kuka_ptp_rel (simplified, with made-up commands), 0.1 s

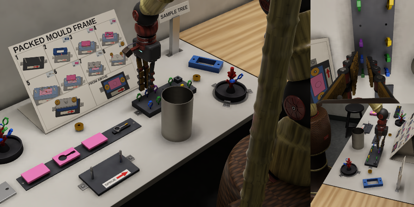R joints -5 31 40 66 0 43 82, 687 60 868, 0 0 -100, -97 -22 0, 18. Torso joints 268. Camera -471 653 1739, 71 -38 -59, -48 -88 -1

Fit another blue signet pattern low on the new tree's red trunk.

PTP_REL {A1 0.03, A2 0.12, A3 0.08, A4 -0.03, A5 0.11, A6 -0.23, A7 0.00}
GRIP(9.7)
